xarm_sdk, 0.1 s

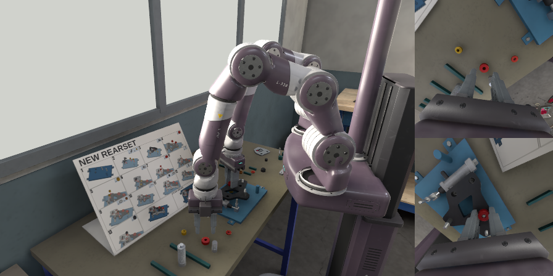R 335 -17 55, 0 0 -100, 72 -69 0, 25. L 366 260 61, 0 -1 -100, -97 -26 0, 35. Base. Camera 204 871 623, 23 -89 -39, -97 -25 0
right.set_servo_cartesian([335.3, -17.2, 54.7, 179.9, 0.0, 46.3])
right.set_gripper_position(223)
left.set_servo_cartesian([366.4, 259.9, 61.0, 180.0, -0.3, -75.1])
left.set_gripper_position(315)
base.move(0.0, 0.0, 0.0)

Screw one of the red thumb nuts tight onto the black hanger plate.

right.set_servo_cartesian([335.1, -17.4, 54.5, 180.0, 0.2, 46.0])
right.set_gripper_position(0)
left.set_servo_cartesian([366.5, 259.9, 60.9, 179.9, -0.3, -75.1])
base.move(0.2, 0.1, 0.0)
